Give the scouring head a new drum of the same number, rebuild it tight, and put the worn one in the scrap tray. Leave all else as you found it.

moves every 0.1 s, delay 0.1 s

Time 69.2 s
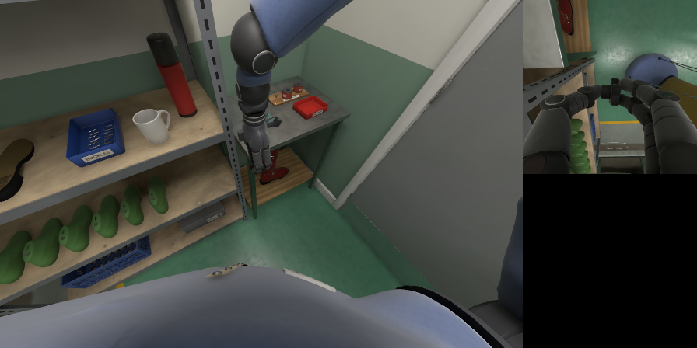C555 R495619347500600500543500410024t500477676i515524678m485523678e578460336

B536472504
B530476504
B524481503
B517486502
B510491501
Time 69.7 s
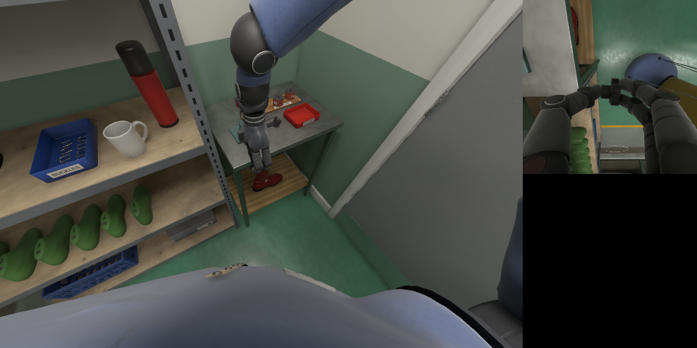C555 R494619346500600500543500410024t500477676i515524678m485523678e577460335

hold
hold
hold
hold
hold
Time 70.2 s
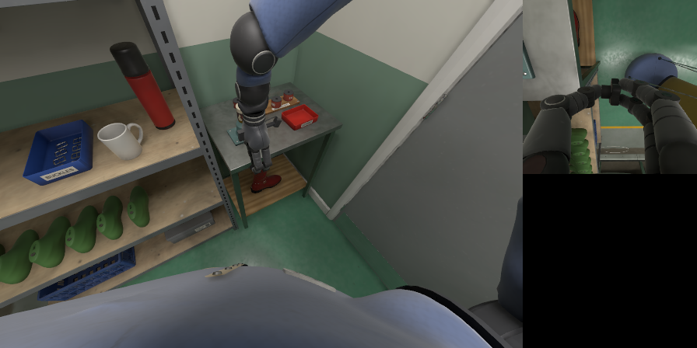C555 R495619347500600500543500410024t500477676i515524678m485523678e577461335

hold
hold
hold
R502492508499501502500
R506487520497503504500
